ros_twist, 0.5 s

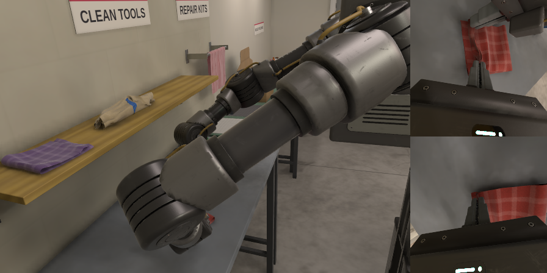R 600 84 33, 35 23 -91, -21 -93 -31, 2. L 505 127 34, 45 -59 -67, -56 -77 31, 2. Base. Camera 128 759 637, 38 -84 -38, -92 -38 -8

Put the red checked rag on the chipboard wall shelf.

right_twist: {linear: {x: 0.005, y: 0.008, z: 0.002}, angular: {x: 0.00, y: 0.00, z: 0.00}}
right_gripper: {position: 0.022}
left_twist: {linear: {x: 0.004, y: 0.010, z: 0.002}, angular: {x: 0.00, y: 0.00, z: 0.00}}
left_gripper: {position: 0.022}
cmd_vel: {linear: {x: 0.000, y: 0.000}, angular: {z: 0.000}}
